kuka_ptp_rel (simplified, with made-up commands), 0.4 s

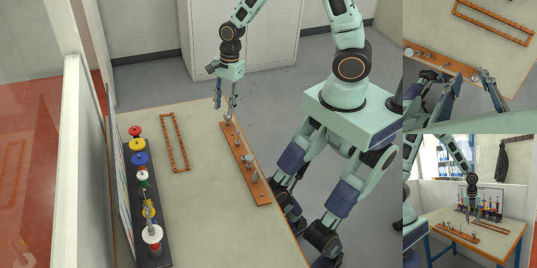R joints 54 20 1 128 15 30 -84, 293 -285 130, 14 4 -99, 31 -95 0, 46. Torso joints 336. Base. Camera 922 559 946, -39 -63 -67, -83 56 -4

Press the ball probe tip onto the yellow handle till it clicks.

PTP_REL {A1 2.40, A2 1.77, A3 -1.73, A4 1.27, A5 2.60, A6 -2.81, A7 -3.56}
